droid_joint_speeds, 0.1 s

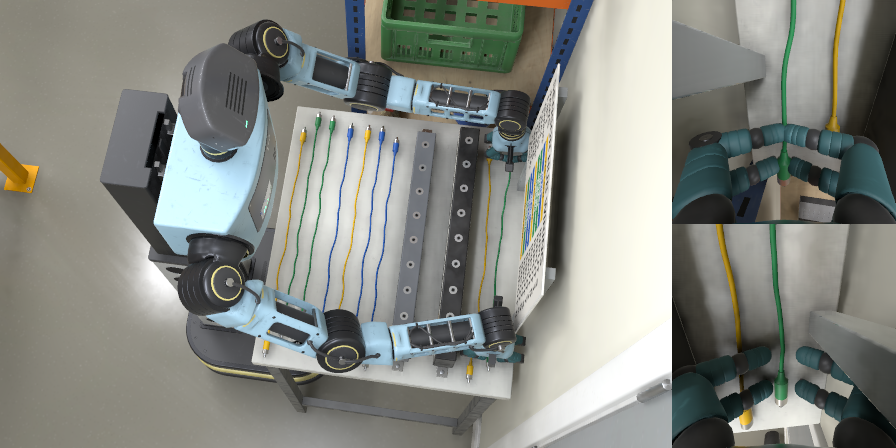R joints 49 10 -36 47 31 -82 18, 607 -194 -5, 9 0 -100, 100 -1 9, 20, tips 19 -18 109, 19 18 109, -19 18 109, -19 -18 109. L joints 42 10 -14 55 16 -87 5, 610 261 14, 14 0 -99, -99 0 -14, 0, tips 18 5 107, 19 -5 107, -19 -11 108, -19 11 107. Torso joints 777. Base. Camera 406 -585 1849, -9 32 -94, 99 14 -4

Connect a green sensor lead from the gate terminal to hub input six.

[0.03, -0.05, -0.02, -0.17, -0.03, 0.12, -0.04, 0.82, 0.000, 0.000, 0.000, 0.000, 0.000, 0.000, 0.000, 0.000, 0.000, 0.000, 0.000, 0.000, 0.03, -0.01, 0.00, -0.05, 0.00, 0.02, -0.01, 1.00, 0.000, 0.000, 0.000, 0.000, 0.000, 0.000, 0.000, 0.000, 0.000, 0.000, 0.000, 0.000, 0.000, 0.000, 0.000, 0.00]
